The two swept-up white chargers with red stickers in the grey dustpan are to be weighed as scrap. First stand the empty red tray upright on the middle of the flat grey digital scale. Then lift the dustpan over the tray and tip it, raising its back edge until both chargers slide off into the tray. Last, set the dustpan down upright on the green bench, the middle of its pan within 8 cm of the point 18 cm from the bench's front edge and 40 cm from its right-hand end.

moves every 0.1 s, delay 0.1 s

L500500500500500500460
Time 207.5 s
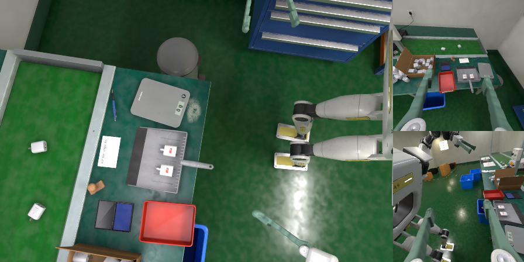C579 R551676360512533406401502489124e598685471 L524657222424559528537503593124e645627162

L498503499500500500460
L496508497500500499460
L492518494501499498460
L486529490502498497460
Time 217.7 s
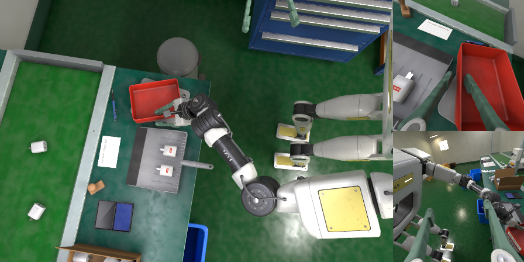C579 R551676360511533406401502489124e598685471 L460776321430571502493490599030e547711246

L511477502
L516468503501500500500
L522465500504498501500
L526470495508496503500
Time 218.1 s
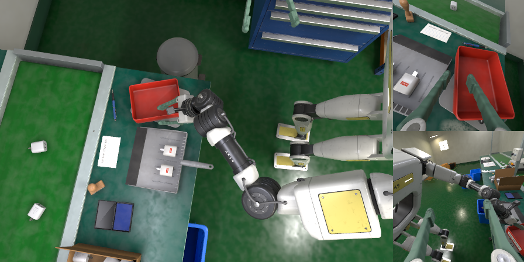C579 R550676360512533406401502489124e598685471 L467762322429571504492487599042e549714244

L524484491513495504500
L521497488515494505500
L520503487516494506500
L520504488517494506500
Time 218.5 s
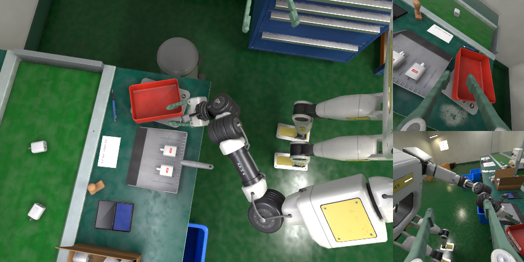C579 R551676360511533406401502489124e598685471 L476759318424565511486468594042e554717228

L518503489516495505500
L517503491514495504500
L515503491513495504500
L513503492511496504500
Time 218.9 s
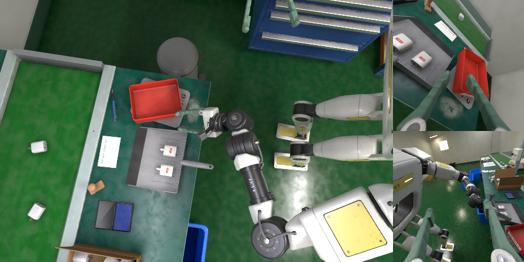C579 R551676360511533406401502489124e598685471 L484760314419555518482447583042e552706215

L512502492510497504500
L513502493510497503500
L511502492510496503500
L511503493509496503500
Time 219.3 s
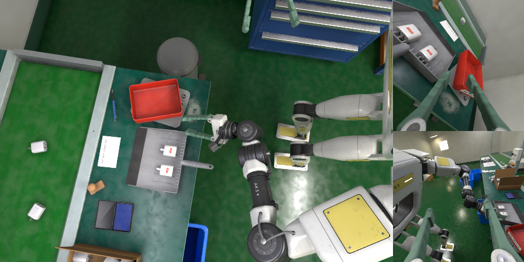C579 R551676360512533406401502489124e598685471 L489761310415548522481433572042e546695216

L510502493509496503500
L508502494507497503500
L505501496505498502500
L504501497503498501500
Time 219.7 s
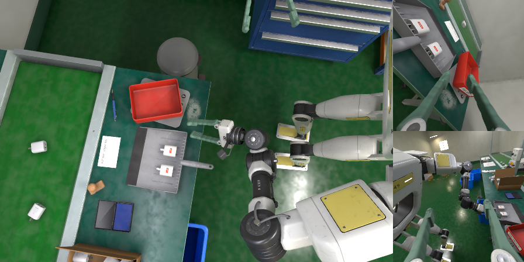C579 R550676360512533406401502489124e598685471 L494762307412541524481424563042e541690224

L503501497503498501500
L503501498503498501500
L504500499503498501500
L504501498503498502500
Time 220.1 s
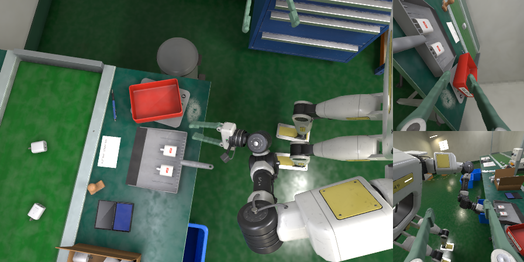C579 R551676360511533406401502489124e598685471 L495762306411539524481421558042e540690230

L507504504504500500500e509523500
L510505508504500499500e524546475
L505501500504499501500e535555466
L500498488504497504500e538551467
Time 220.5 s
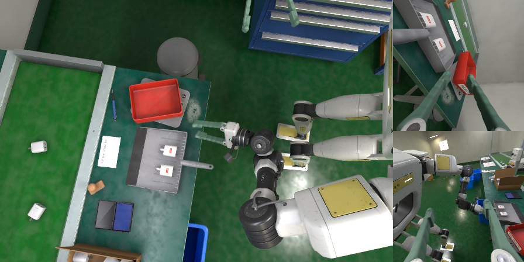C579 R551676360511533406401502489124e598685471 L499763308411538525480418553042e548705224

L504498484507496505500e537545476
L511500487511496506500e539544484
L515503489514495506500e545545486
L517504487515494506500e550543488
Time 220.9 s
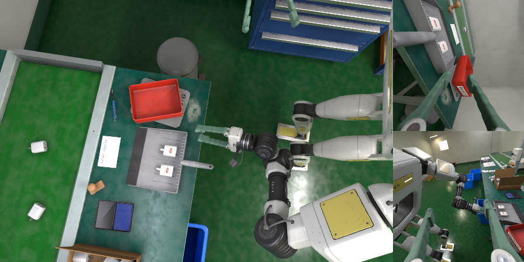C579 R550677360511533406401502489124e598685471 L502763302407529524482411542042e565725215

L517508485516494507500e549537490
L516514485517494507500e546531494
L514518485516494506500e543527498
L511521486514495506500e540524501
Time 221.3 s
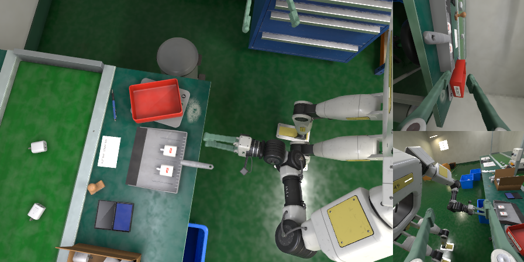C579 R551676360511533406401502489124e598685471 L509769295403515519488402514042e585738212

L507520488511496505500e533519503
L505515492508497503500e522512503
L502508496e512506502
L501503499501499500500
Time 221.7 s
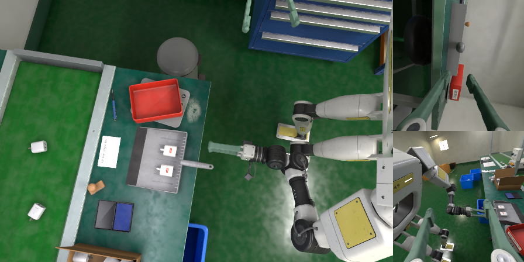C579 R551676360511533406401502489124e598685471 L512775291402508516493400502042e596744213

hold
hold
hold
L496501495e504499495
